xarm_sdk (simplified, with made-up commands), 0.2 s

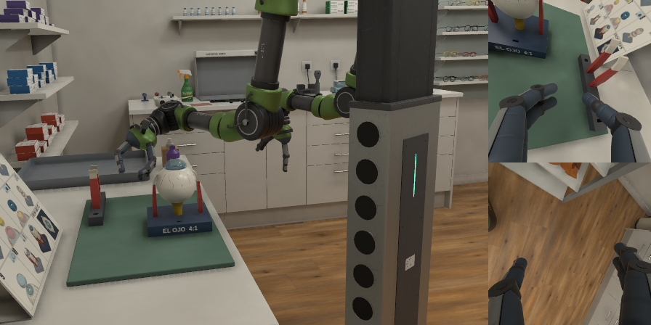R 537 -222 10, 42 0 -91, 91 0 42, 126, tips 0 -75 146, 12 74 147, -12 74 147. L 431 453 107, -45 60 -66, 61 75 27, 36, tips 0 27 146, 12 -26 147, -12 -26 147. Base. Camera -790 1147 448, 72 -66 -23, -68 -73 -2
right.set_servo_cartesian([537.4, -222.1, 9.9, 155.1, -0.1, 90.0])
right.set_gripper_position(850)
right.move_thumb(0.0, -74.9, 145.6)
right.move_index(11.5, 73.7, 146.7)
right.move_middle(-11.5, 73.7, 146.7)
left.set_servo_cartesian([430.9, 453.2, 106.8, 157.7, -44.7, 157.0])
left.set_gripper_position(245)
left.move_thumb(0.0, 27.3, 145.6)
left.move_index(11.5, -26.4, 146.8)
left.move_middle(-11.5, -26.0, 146.6)
base.move(0.0, 0.0, 0.0)

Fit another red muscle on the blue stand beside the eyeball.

right.set_servo_cartesian([538.5, -222.3, 9.3, 155.2, -0.1, 90.0])
right.move_index(11.5, 73.6, 146.8)
right.move_middle(-11.5, 73.6, 146.8)
left.set_servo_cartesian([433.4, 454.0, 106.1, 157.7, -44.7, 157.0])
left.set_gripper_position(241)
left.move_thumb(0.0, 27.4, 145.5)
left.move_index(11.5, -26.2, 146.1)
left.move_middle(-11.5, -26.4, 147.0)
base.move(0.2, 0.0, 0.0)
